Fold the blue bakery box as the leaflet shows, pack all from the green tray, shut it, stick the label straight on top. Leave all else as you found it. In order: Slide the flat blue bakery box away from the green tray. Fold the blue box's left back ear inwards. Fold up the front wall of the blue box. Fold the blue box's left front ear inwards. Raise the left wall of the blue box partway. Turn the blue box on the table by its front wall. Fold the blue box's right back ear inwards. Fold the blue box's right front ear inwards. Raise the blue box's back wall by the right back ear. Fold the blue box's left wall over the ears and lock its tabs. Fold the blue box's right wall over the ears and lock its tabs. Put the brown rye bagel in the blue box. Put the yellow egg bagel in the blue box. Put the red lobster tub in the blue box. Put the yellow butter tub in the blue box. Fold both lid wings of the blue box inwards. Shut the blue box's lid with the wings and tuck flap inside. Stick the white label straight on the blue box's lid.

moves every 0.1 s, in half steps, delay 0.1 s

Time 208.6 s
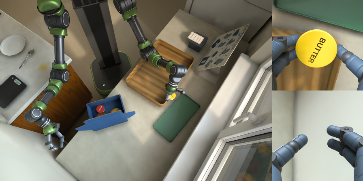C568 R374777271541524412460418459030t500476646i512522647m488522646e356782392 L546793356510599493444500417049t500533645i512466646m488467646e511784436

L357476495500528500500
L356476494500528500500
L356478492500528500500
L356480492501528502500
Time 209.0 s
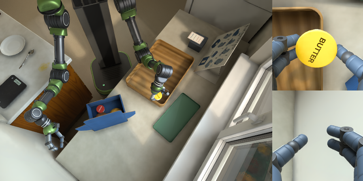C568 R374777271541524412460418459030t500476646i512522647m488522646e356782392 L523789355509599491432500427049t500533645i512466646m488467646e501787434

L358482493501528502500
L357486495499528502500
L357492495500528500500
L356496494500528500500
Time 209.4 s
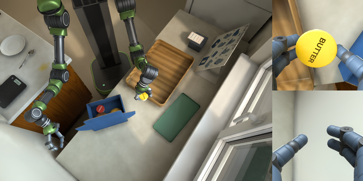C568 R374777271541524412460418459030t500476646i512522647m488522646e356782392 L499786353507599490421500439049t500533645i512466646m488467646e491788432

L357504495500528500500
L357510495499528502500
L358518493499528502500
L360526494499528502500
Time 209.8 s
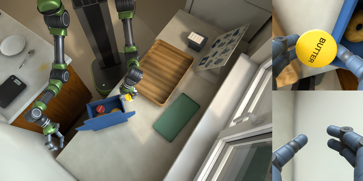C568 R374777271541524412460418459030t500476646i512522647m488522646e356782392 L475787352506599489412500452049t500533645i512466646m488467646e480789430

L364534495500526500500
L372546495500526500500
L397566496500520500500
L427588499499514502500
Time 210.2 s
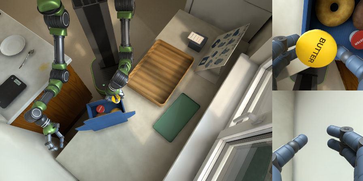C568 R374777271541524412460418459030t500476646i512522647m488522646e356782392 L452792350505599489406501466049t500533645i512466646m488467646e469790431

L460608501499508502500
L482618503
L495608503
L499588502
